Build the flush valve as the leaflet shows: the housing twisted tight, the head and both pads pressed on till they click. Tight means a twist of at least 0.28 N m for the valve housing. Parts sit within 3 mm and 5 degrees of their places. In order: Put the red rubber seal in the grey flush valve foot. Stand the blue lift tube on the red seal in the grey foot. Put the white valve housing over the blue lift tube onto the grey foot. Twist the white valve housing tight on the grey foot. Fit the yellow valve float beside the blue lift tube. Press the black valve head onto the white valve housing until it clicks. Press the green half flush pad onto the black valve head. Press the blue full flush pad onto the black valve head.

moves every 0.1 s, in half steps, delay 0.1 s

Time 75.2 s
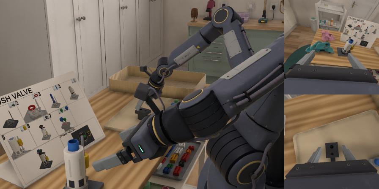C520 R500652624459587528557500582068e581551588 L484593417423552537539492592110e593528422

hold
hold
R499498496
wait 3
R501516497
R504534499
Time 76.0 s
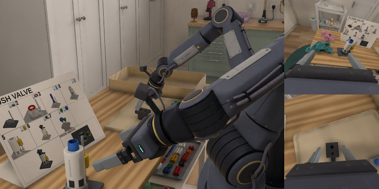C520 R500652624459587528557500582068e581551588 L484593417423552537539492592110e593528422

R501542497
R502534499
R499520498
hold
R499500498
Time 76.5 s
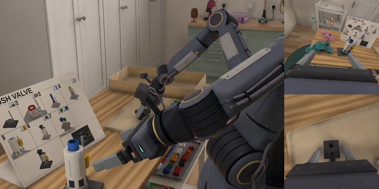C520 R500660624459587528557501582068e577554589 L484593417423552537539492592110e593528422

hold
R499498498502500499468
R499498498
hold
hold
hold
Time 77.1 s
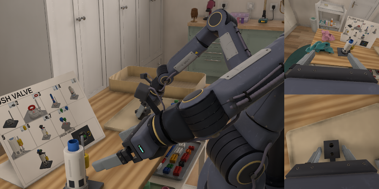C520 R500660624459587529557500582053e576553589 L484593417423552537539492592110e593528422

hold
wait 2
R499496498
R499486498
R499472498
R499460498
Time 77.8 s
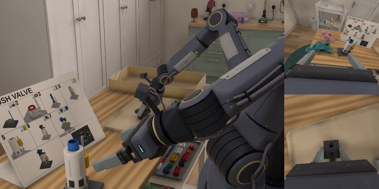C520 R500658624459587529557500582048e578552589 L484593417423552537539492592110e593528422

R499454498
R499458498
R499470498
R499484498
hold
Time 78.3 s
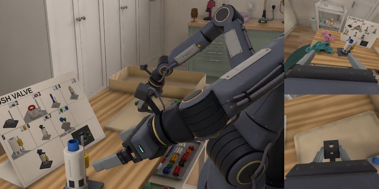C520 R500649623459587529557500582048e582549587 L484593417423552537539492592110e593528422

hold
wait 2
R496484491500498500500
R491470478500492500500
R482460455500482500500
R476462434500474500500
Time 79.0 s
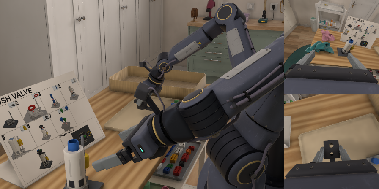C520 R498644619457587526552500585048e584547585 L484593417423552537539492592110e593528422

R468464414500466500500
R464466402500462500500
R462468397498460501500
R462470397498460501500
R465472400500460500500
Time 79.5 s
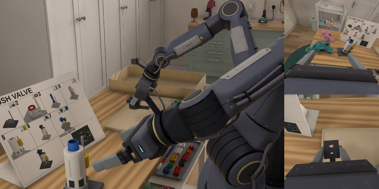C520 R490635596451586511522500598048e585545584 L484593417423552537539492592110e593528422

R463472396500460500500
R464474398500460500500
R463474396499460498500
R464476398499460498500
R464474398500460500500
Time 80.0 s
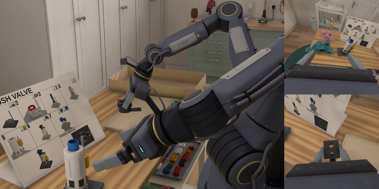C520 R481629570451587493486500599048e580547584 L484593417423552537539492592110e593528422

R465476400498460501500
R464474398498460501500
R466474397500460500500
R466474397500458500500
R467474399500460500500
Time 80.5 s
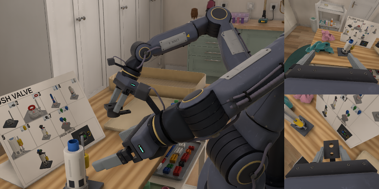C520 R473623547455587478455500590048e571551585 L484593417423552537539492592110e593528422

R467474399500460500500
R468474397500460500500
R468474397498460501500
R469474398498460501500
R468474403501462502500
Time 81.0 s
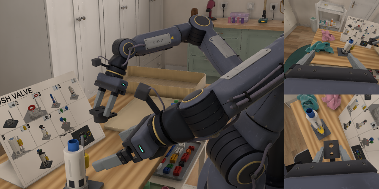C520 R464616519467586462425501566048e550559580 L484593417423552537539492592110e593528422

R467476401501460502500
R470476402500462500500
R474478411500466500500
R477480425500470500500
R483486446500478500500
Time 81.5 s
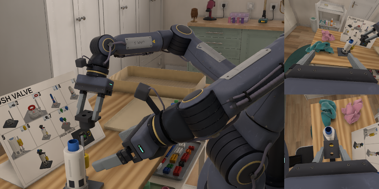C520 R457610496481587454408500538048e532565567 L484593417423552537539492592110e593528422

R487492462500486500500
R495496481
hold
R499498498500500500500
hold
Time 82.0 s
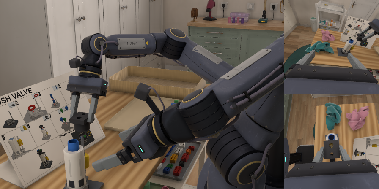C520 R455609491484587453405500532048e528566563 L484593417423552537539492592110e593528422

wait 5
R500500500
hold
R498500501
hold
hold
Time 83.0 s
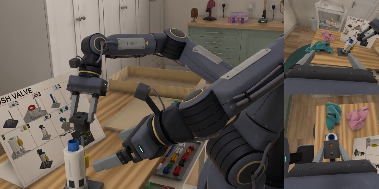C520 R455609491484587453405500532048e528566563 L483593417423552537539492592110e593528422

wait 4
R496500484500498500500
R489502468
R483502451
R482504445
R485512450500498500500
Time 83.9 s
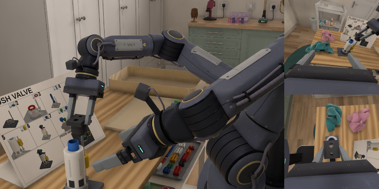C520 R453609486485587452405500531048e525567558 L483593417423552537539492592110e593528422

R488520464
R491522482
R497522493
R499520498
R500520500
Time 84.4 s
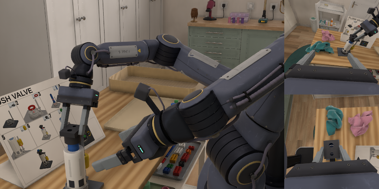C520 R451614478485587452405500531048e521570553 L483593417423552537539492592110e593528422

R500522500
R500524500
R501520497
R499514498
R499510498
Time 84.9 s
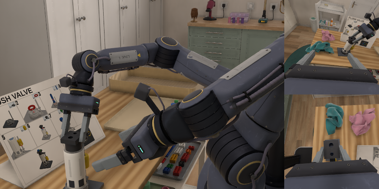C520 R451619478485586452405500531048e521572554 L483593417423552537539492592110e593528422

R499512498
R499514498
hold
hold
R499506498
R500498500
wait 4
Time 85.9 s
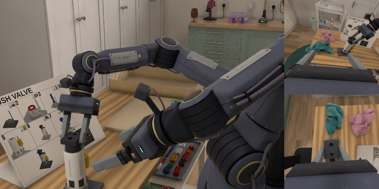C520 R451619478484587452405500531048e521572554 L483593417423552537539492592110e593528422

R502498499502500499514
R502498499500500500512
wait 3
R500500500
R500494500
R500484500
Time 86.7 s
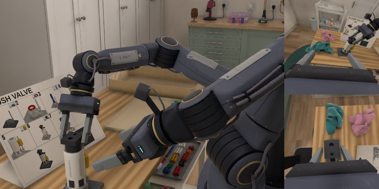C520 R451619479485586452405500531060e521572554 L483593417423552537539492592110e593528422

R499476498
R499476498
R499482498
hold
hold
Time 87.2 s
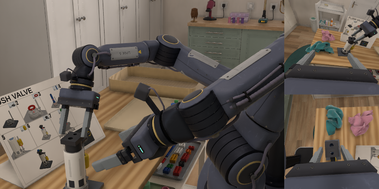C520 R451614479485586452405500531060e522570553 L483593417423552537539492592110e593528422

hold
R503490507500504500480
R508480520500510500500
R519484542500518500500
R528494560500524500500
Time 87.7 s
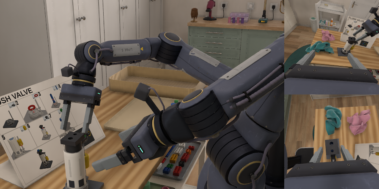C520 R452611481482586453406500535060e523568555 L483593417423552537539492592110e593528422

R535504579499530498500
R540510590501536497500
R541516593502540499500e581456563
R542518591500538500500e583456553
R544518595500538500500
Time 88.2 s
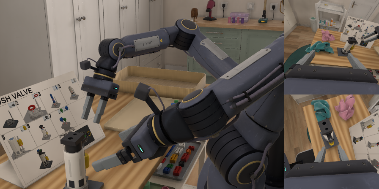C520 R463614505468586461423500564040e544557574 L483593417423552537539492592110e593527422

R544520595499538498500
R541520593500538500500
R541520593500538500500
R543520593502538499500
R544522595501538497500
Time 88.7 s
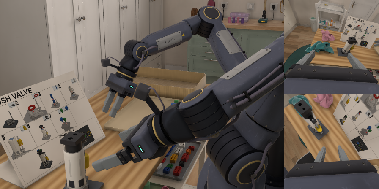C520 R474619530457586474449500586040e565548581 L483593417423552537539492592110e593527422

R544522595499538498500
R544522595500538500500
R544520595500538500500
R544520595502538499500
R545522598502540499500
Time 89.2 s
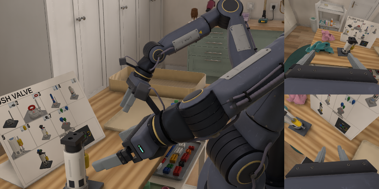C520 R485624552451586488478501598040e580542580 L484593417423552537539492592110e593527422

R546520594502538499500
R547520598500540500500
R546520596500540500500
R546522596500538500500
R546520594502538499500
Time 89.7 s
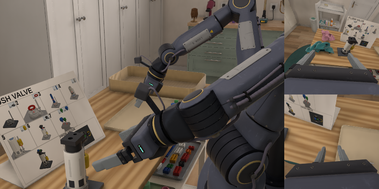C520 R498630579450586507516501599040e592536575 L484593417423552537539492592110e593527422

R547520598502540499500
R546520594502538499500
R548520595500538500500
R548520595500538500500
R549520597502540499500
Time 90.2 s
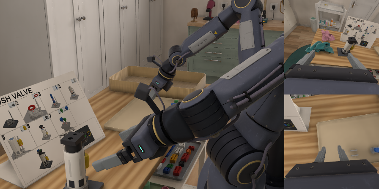C520 R509635602455586522545501589040e594535574 L484593417423552537539492592110e593527422

R547518593502538499500
R547518593500540500500
R549520592500538500500
R551522596502540499500
R550522594502538499500
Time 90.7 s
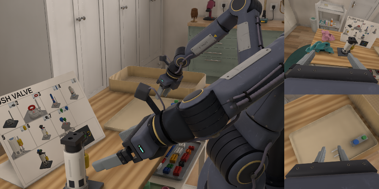C520 R523641629467587537575501566040e593538578 L484593417423552537539492592110e593527422

R547522593500538500500
R550522594500540500500
R552524594502540499500
R550528590502538499500
R543530577502532499500
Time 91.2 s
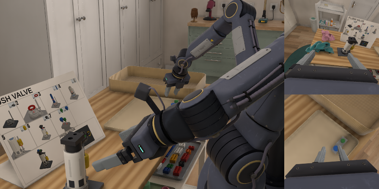C520 R535647651480587546592500539040e591544583 L484593417423552537539492592110e593527422

R536530563500526500500
R521528541500518500500
R511526522502510499500
R502516506502504499500
hold
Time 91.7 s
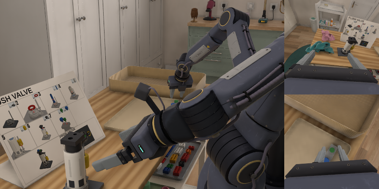C520 R542655663489587549597500523040e587552590 L484593417423552537539492592110e593527422

R499498498
hold
R499502498
R500512496
R502522495
R502526495
R501524497
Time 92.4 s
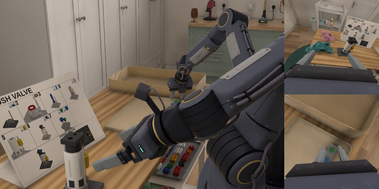C520 R542657663488587549597500523040e587553591 L484593417423552537539492592110e593527422

R497512499
hold
R499498498
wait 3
R499500498500500500469
hold
hold
R499498498
